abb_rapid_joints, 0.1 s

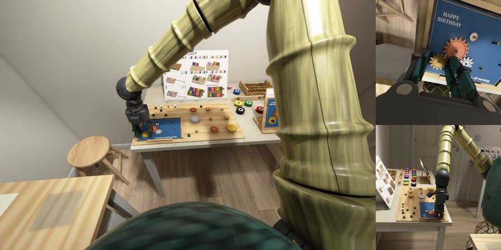R joints 135 6 50 111 -49 -51 82, 591 113 831, 0 0 -100, -15 -99 0, 47. Torso joints 448. Camera 130 -16 1300, 70 -13 -70, -19 -98 0
MoveAbsJ [135.0,6.1,49.6,111.5,-49.0,-51.1,82.2], vmax, fine, tool0;
g_MoveTo 46.8;
Set_torso [448.4];

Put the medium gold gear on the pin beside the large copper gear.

MoveAbsJ [135.9,6.6,50.0,111.5,-48.0,-52.0,81.8], vmax, fine, tool0;
g_MoveTo 47.0;
